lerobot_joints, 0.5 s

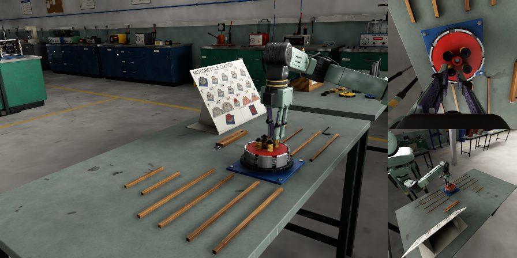R joints -18 104 -77 90 105 -103 17, 452 476 116, 0 0 -100, 100 8 0, 18. Torso joints 607. Base. Camera -206 1265 468, 77 -55 -31, -59 -80 -4
{"j1.pos": -17.8, "j2.pos": 104.3, "j3.pos": -76.6, "j4.pos": 90.1, "j5.pos": 104.5, "j6.pos": -103.1, "j7.pos": 16.7, "grip.pos": 15, "t1.pos": 606.9, "forward.pos": 0.0, "left.pos": 0.0, "turn_left.pos": 0.0}

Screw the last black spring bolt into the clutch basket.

{"j1.pos": -18.0, "j2.pos": 104.9, "j3.pos": -77.1, "j4.pos": 90.1, "j5.pos": 105.1, "j6.pos": -102.4, "j7.pos": -51.2, "grip.pos": 15, "t1.pos": 607.3, "forward.pos": 0.0, "left.pos": 0.0, "turn_left.pos": 0.0}
